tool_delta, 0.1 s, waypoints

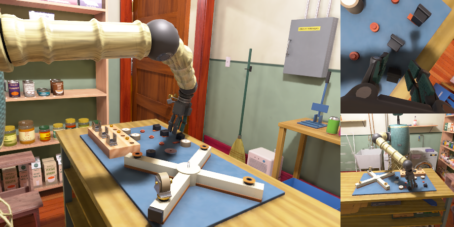R 50 386 1212, -19 97 14, 61 1 79, 53. Base. Camera 449, 1 25 97, 100 -5 0

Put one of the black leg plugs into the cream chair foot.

R496500516 B500500500
